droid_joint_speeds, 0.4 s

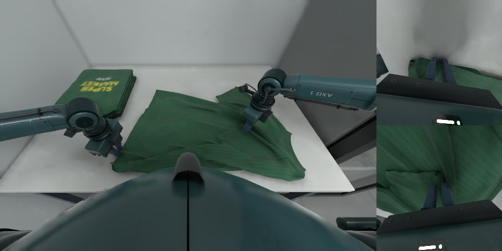R joints 86 52 -102 104 -96 76 12, 444 -238 831, 0 0 -100, 67 -74 0, 14. L joints 74 67 -96 126 72 -76 -39, 348 257 815, 3 -1 -100, 98 -19 3, 16. Torso joints 358. Base. Head 0 52. Camera 104 0 1279, 62 0 -79, 0 -100 0

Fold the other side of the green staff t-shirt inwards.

[-0.01, -0.01, -0.03, -0.01, -0.01, -0.03, 0.00, 0.92, 0.00, -0.04, 0.01, -0.07, 0.00, 0.02, -0.03, 0.94, 0.005, 0.000, 0.000, 0.000, 0.00, 0.00]
